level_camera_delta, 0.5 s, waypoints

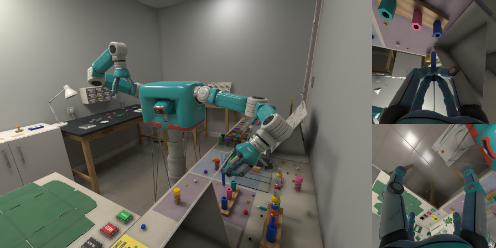R -337 98 958, 0 100 0, 85 0 -53, 126, tips 0 -73 123, 72 0 123, 0 72 123, -72 0 123. L 127 339 527, -69 72 3, 47 49 -74, 7, tips 0 8 122, 6 0 122, 0 -12 124, -11 0 124. Base. Camera 496, -1 29 96, 100 5 0

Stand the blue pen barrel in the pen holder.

R500500499500500500500 L509513489500495503493t500498499i497500498m500508497r509500496 B500500500
